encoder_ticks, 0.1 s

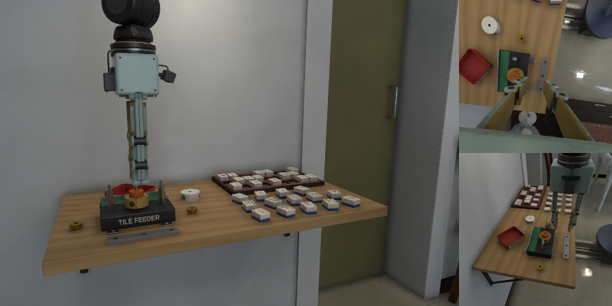R joints -45 55 92 0 33 -45, 630 610 142, 1 1 -100, -100 -1 -1, 46. Torso joints 241. Camera -105 684 312, 92 -36 -18, -36 -93 0
1531,2670,3094,2050,2421,1535,46,241

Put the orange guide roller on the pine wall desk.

1553,2686,3033,2050,2471,1514,46,241
